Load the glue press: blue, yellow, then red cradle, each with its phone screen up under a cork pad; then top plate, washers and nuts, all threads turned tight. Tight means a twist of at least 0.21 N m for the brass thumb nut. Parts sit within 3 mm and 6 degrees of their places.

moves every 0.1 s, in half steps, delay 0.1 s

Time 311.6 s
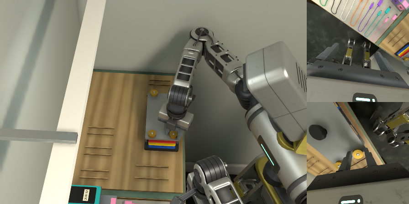C550 R529797460500600500594500467038e553743528 L540758369500600500469500595110e572717306

R500500500500392500500
R500500500500392500500
R500500500500392500500
R500500500500392500500
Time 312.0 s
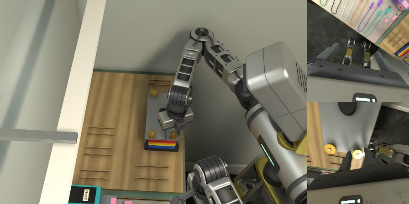C550 R529797460500600500588500547038e553744528 L540758369500600500469500595110e572717306

R500500500500392498500
R500500500500392498500
R500500500500392500500
R500500500500392500500
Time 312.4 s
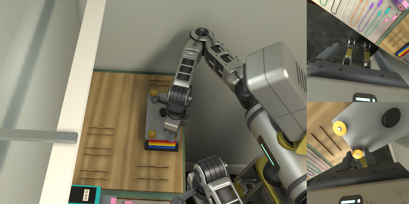C550 R529797460500600500525500597038e553744528 L540758369500600500469500595110e572717306

R500500500500392500500
R500500500500392500500
R500500500500394500500e498494500
R500500500500414500500
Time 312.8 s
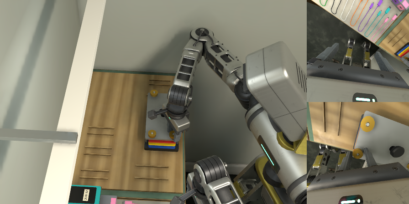C550 R529797460500600500446500584038e554744529 L540758369500600500469500595110e572717306

R500500500500444500462
R500500500500490500500
R500500500500536500500
R500500500500574500500
